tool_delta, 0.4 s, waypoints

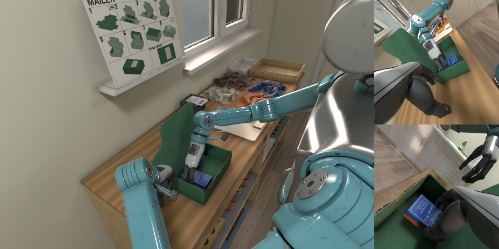R -3 644 562, 0 100 0, -54 0 -84, 58, tips 15 10 125, 21 83 126, 4 83 126. L -97 557 419, 0 100 0, -23 0 -97, 65, tips 15 -6 124, 21 -87 126, 4 -87 126. Base. Camera 686, -3 58 82, 100 6 0

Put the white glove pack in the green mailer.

R500500498500500500509t500496500i500505500m500504500 L500500500500500500499t500500500i500500500m500500500 B500500500
